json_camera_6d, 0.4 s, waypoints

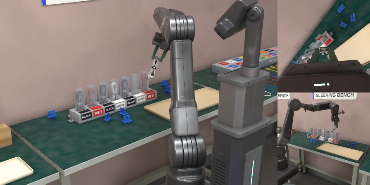R 90 -168 1903, -33 74 59, 94 32 13, 31. Base. Camera 739, -1 -94 -35
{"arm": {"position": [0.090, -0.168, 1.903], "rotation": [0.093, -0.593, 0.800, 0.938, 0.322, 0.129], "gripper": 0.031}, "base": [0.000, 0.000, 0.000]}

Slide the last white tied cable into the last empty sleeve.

{"arm": {"position": [0.006, -0.201, 1.899], "rotation": [-0.441, -0.650, 0.619, 0.857, -0.099, 0.506], "gripper": 0.022}, "base": [0.000, 0.000, 0.000]}
